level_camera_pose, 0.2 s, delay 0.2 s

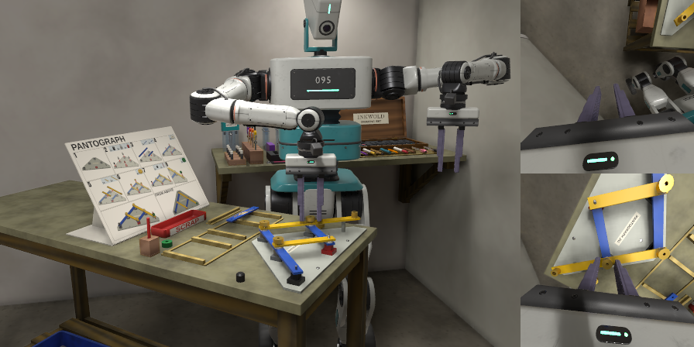R 127 375 1157, 0 100 -1, -100 0 9, 34. L 522 267 1242, 0 100 0, -94 0 33, 31. Base. Camera 435, 0 22 98, 100 2 0
R532594539500600499400500509034 L630567561500600500406500533031 B500500500

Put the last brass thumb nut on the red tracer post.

R532591539500600499400500508034 L631567561
